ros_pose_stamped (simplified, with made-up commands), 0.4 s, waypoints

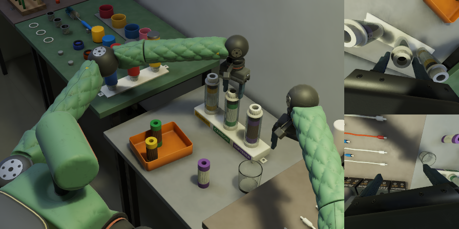R 592 -453 232, 0 0 -100, 0 100 0, 110. L 878 -87 125, 0 0 -100, 8 100 0, 60. Camera -467 -785 1292, 61 45 -65, 58 -81 -2
right_pose: {position: {x: 0.5915, y: -0.4535, z: 0.2324}, orientation: {x: 0.000, y: -1.000, z: -0.001, w: 0.001}}
right_gripper: {position: 0.1100}
left_pose: {position: {x: 0.8784, y: -0.0867, z: 0.1248}, orientation: {x: -0.042, y: -0.999, z: 0.000, w: 0.001}}
left_gripper: {position: 0.0602}

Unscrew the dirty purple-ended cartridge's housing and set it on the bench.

right_pose: {position: {x: 0.5912, y: -0.4533, z: 0.2331}, orientation: {x: 0.000, y: -1.000, z: 0.000, w: 0.001}}
left_pose: {position: {x: 0.8761, y: -0.1005, z: 0.1548}, orientation: {x: -0.107, y: -0.994, z: -0.001, w: 0.002}}
